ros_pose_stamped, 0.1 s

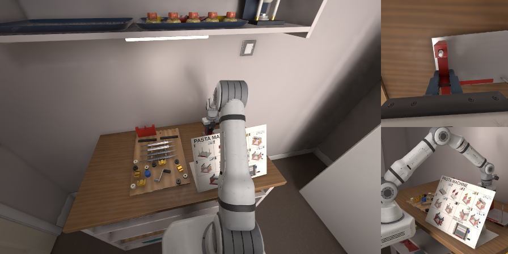R 663 -124 940, 0 0 -100, 10 -100 0, 18. Base. Camera 6 135 1608, 73 -14 -67, -18 -98 0
pose: {position: {x: 0.6625, y: -0.1236, z: 0.9398}, orientation: {x: 0.999, y: 0.049, z: -0.002, w: 0.001}}
gripper: {position: 0.0179}
base: {forward: 0.0000, left: 0.0000, turn_left: 0.000}

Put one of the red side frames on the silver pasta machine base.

pose: {position: {x: 0.6509, y: -0.0970, z: 0.9414}, orientation: {x: 0.998, y: 0.069, z: -0.002, w: 0.001}}
gripper: {position: 0.0000}
base: {forward: 0.0001, left: 0.0000, turn_left: 0.000}
